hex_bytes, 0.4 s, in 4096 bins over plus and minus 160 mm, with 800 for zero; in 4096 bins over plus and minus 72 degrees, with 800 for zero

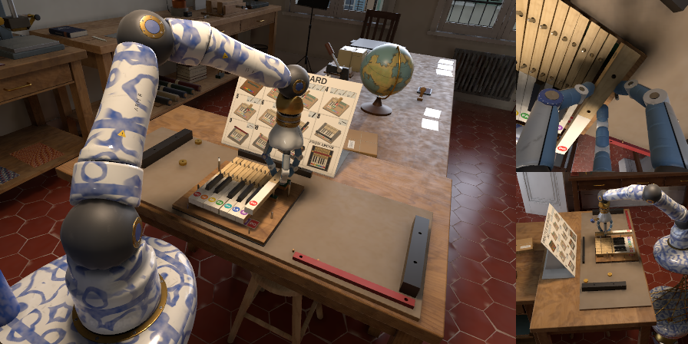R 89 493 748, -1 100 -1, 89 1 -46, 30, tips 0 -19 147, 21 14 147, -22 13 147. Base. Camera 585, 3 55 84, 100 -5 0

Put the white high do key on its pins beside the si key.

7FE7F18617E98177F4E45800800800800800800800800800800800800
